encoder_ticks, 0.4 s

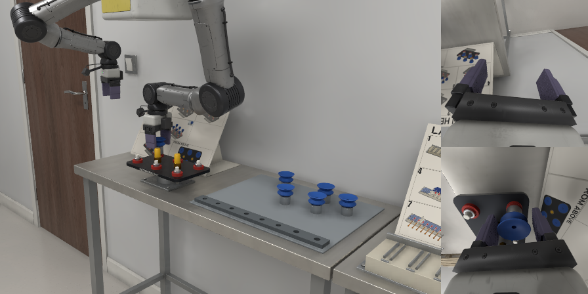R joints 17 -1 -103 93 17 -90 -13, 79 122 104, 0 1 -100, 90 44 1, 61. L joints -66 18 39 130 44 -76 -16, 25 475 231, 0 0 -100, 0 100 0, 94. Torso joints 675. Base. Camera -477 -1253 489, 49 83 -26, 86 -50 1
2243,2037,880,3103,2237,1029,1904,61,1298,2255,2493,3524,2548,1179,1871,94,675,0,0,2048

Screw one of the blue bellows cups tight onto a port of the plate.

2387,1983,721,3102,2376,1091,1475,21,1298,2255,2493,3524,2548,1179,1871,94,675,0,0,2048
